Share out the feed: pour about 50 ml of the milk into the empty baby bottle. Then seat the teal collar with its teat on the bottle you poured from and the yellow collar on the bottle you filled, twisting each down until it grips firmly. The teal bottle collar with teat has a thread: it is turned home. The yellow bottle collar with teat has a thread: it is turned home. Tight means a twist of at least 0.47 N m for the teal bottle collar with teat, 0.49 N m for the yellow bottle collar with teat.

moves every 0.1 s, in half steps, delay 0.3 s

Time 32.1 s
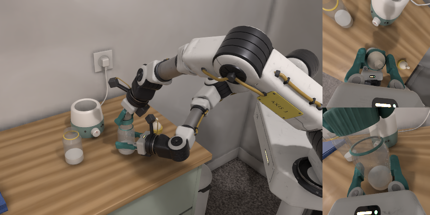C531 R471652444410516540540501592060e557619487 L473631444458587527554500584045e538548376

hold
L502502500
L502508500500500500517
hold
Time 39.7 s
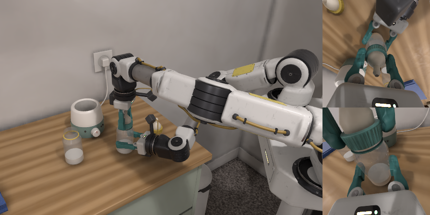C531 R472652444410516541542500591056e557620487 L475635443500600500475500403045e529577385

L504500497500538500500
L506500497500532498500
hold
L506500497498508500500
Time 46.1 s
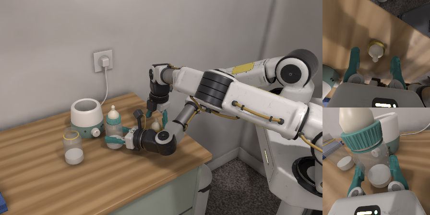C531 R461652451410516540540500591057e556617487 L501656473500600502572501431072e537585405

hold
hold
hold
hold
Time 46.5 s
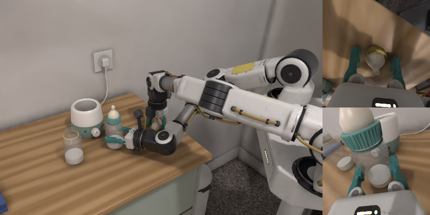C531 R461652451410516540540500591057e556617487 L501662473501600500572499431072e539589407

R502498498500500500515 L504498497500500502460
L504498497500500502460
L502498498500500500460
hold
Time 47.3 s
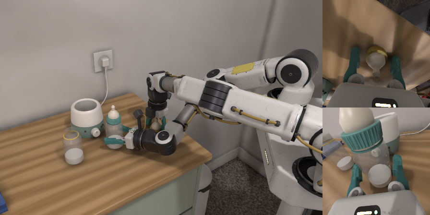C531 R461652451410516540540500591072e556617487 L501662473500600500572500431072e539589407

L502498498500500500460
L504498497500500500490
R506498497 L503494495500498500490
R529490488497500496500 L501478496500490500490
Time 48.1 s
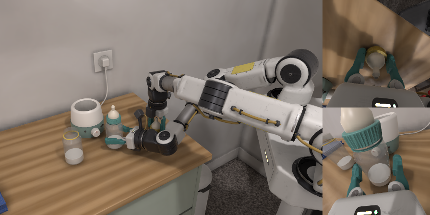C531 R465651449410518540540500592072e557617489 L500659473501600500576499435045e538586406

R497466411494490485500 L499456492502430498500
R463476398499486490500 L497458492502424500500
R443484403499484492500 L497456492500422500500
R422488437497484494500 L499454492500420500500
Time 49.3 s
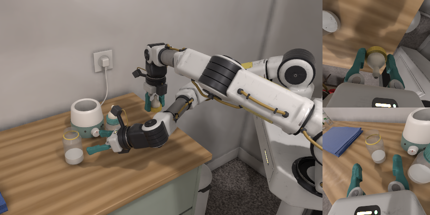C531 R452640424410538523524499597072e547610474 L498635469500600501575500566045e537571401

L489478481498420500500
L489478481500420500500
R502498498 L489478481500420500500
L491480481500420500500
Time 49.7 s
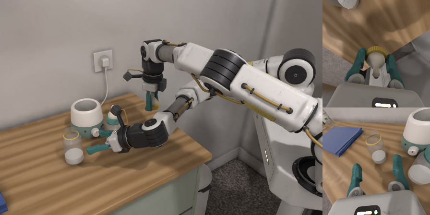C531 R452640424410538522524500597072e547610474 L495631466500600500528500596045e538567400

L489478481500420500500
L491480481500422500500
L489478481498420500500
L491480481498422500500
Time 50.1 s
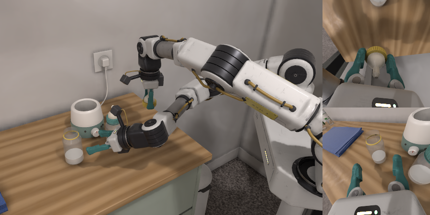C531 R452640424410537522524500597072e547610474 L493627462500600500471500596045e538564398

L489478483500420500500
L489478483500420500500
L489480481500422500500
L491480483500426500500
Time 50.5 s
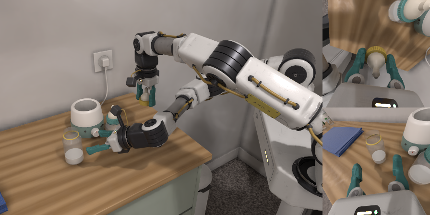C531 R452640424410537522524500597072e547610474 L490623459500600500424500565045e538561397

L491482483500432500500
L494484487500444500500
L496488488500456500500
L499490492500470500500
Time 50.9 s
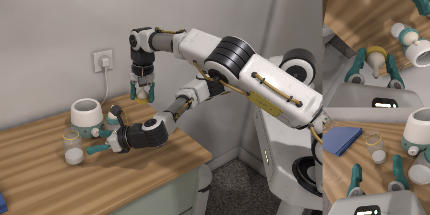C531 R452640424410537522524500597072e547610474 L487619456500600500401500516045e539559396

L499494496500482500500
L502496498500490500500
hold
hold
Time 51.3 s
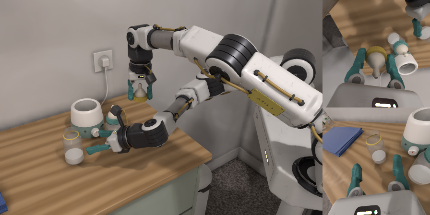C531 R452640424410537522524500597072e547610474 L486617454500600500402500481045e539558395

R480514505501500508500 L502498498
R459528510503500518500
R441540513505500523500
R436542515506498525500
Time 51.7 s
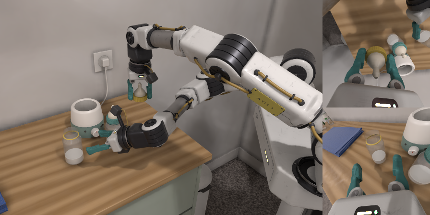C531 R452640424410537522524500597072e546611473 L486617453500600500402500478045e539558395

R436534515505498521500
R443522514504498514500
R457512510503500508500
R469506507501500506500
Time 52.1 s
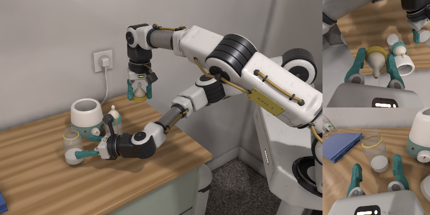C531 R439649427405522523524500597072e545613462 L486617453500600500402500478045e539558395

R486502502
hold
R502498502
hold
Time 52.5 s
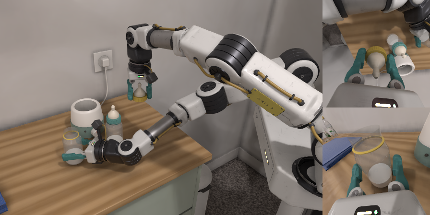C531 R430652429404516524524500597072e545613449 L486617453500600500402500478045e539558395

hold
hold
hold
hold
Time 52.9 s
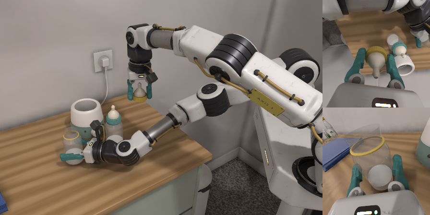C531 R430652429404516524524500597072e545613449 L486617453500600500402500478045e539558395

R506496501
hold
hold
hold
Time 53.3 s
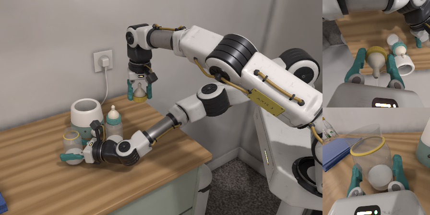C531 R430652429404516524524500597072e545613449 L486617453500600500402500478045e539558395

R504496497500500500460
R504496499500500500460
R504496499500500500460
hold
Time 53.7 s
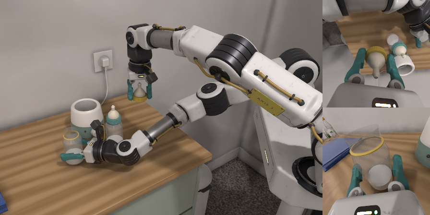C531 R430652430404516524524500597072e545613450 L486617453500600500402500478045e539558395

hold
R504498499500500502460
R508496499500500502490
R525490490500500500490
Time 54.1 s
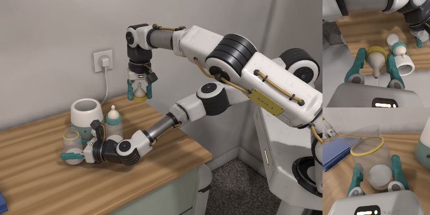C531 R430652429404516524524500597061e545613450 L486617453500600500402500478045e539558395

R548484483500500500490 L499498496
R577486473e511516573 L487500480
R596492466e517524564 L472500458
R601494461e519524550 L456502434
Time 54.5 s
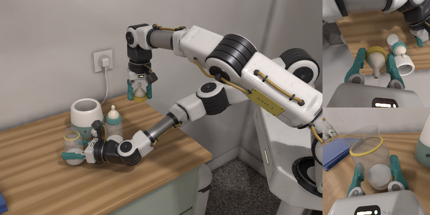C531 R432651428404516524524500597060e545613453 L486617453500600500402500478045e539558395

R594498464e513512531 L444502421
R563506475e504502512 L440504418
R532512487e498496498 L440506420
R513510494 L444512423
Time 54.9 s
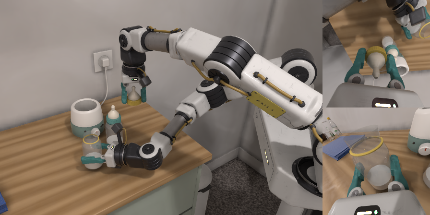C531 R450650422404516523523501597060e548617467 L480617446500600500402500478045e537558392

L449512431e476542477
L464512449
L479510465
R502498502 L491504483
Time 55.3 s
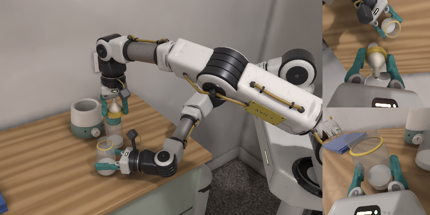C531 R458651418404515523524500597060e548617469 L467619430501600500402501478045e533563386

hold
hold
hold
hold
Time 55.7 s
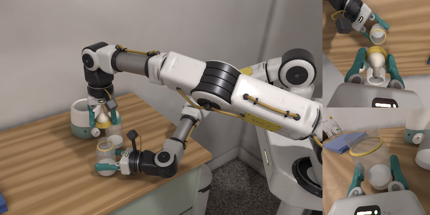C531 R458652418404515524524500597060e548617469 L461621422500600500402500478045e531568383

hold
hold
hold
hold
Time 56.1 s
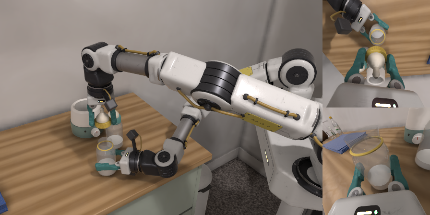C531 R458652418404515524524500597060e548617469 L461621422500600500402500478045e531568384

R500498500 L506498501
hold
hold
hold
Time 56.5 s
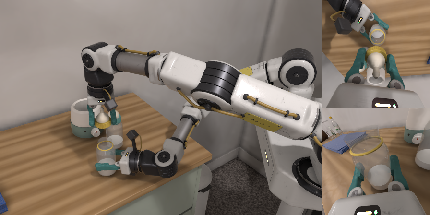C531 R458652418404515524524500597060e548617469 L461621422500600500402500478045e531568384

L508514485
L512528472
L512536470
L509532478
